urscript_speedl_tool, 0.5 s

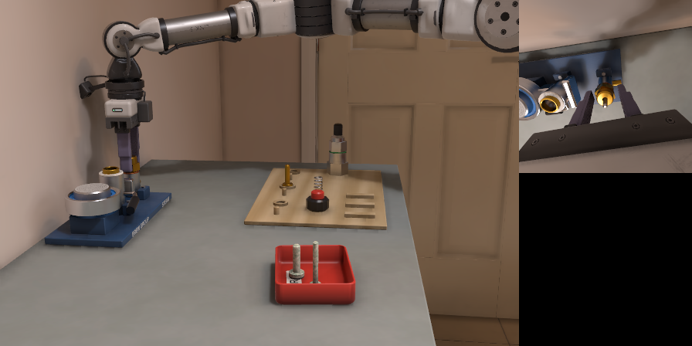R -247 276 1126, -1 100 0, 7 0 100, 44. Base. Camera 360, 0 26 97, 100 2 0

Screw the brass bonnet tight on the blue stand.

speedl(in_tool([0.000, 0.000, 0.000, 0.01, 0.00, -0.01]), a=5)
rq_move(246)
set_base([0.000, 0.000, 0.000])
